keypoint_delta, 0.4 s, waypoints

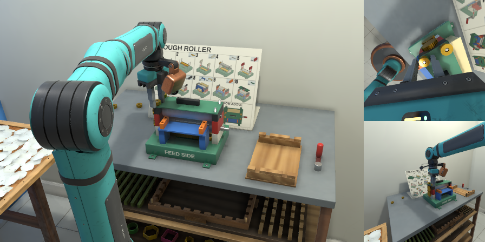R -113 562 1098, 0 100 0, 63 0 78, 32. Base. Camera 737, -3 50 86, 100 5 0

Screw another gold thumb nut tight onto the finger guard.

R489455516508499495493499506 B500500500
